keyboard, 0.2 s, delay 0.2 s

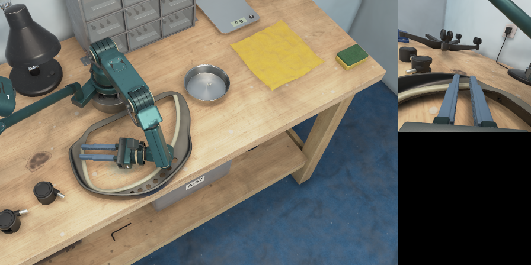R -286 1143 648, -100 5 4, 3 -10 99, 19. Camera 1194, 3 84 53, 100 -4 0

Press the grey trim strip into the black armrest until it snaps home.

> d19 r7 s8 i1 q3 l6
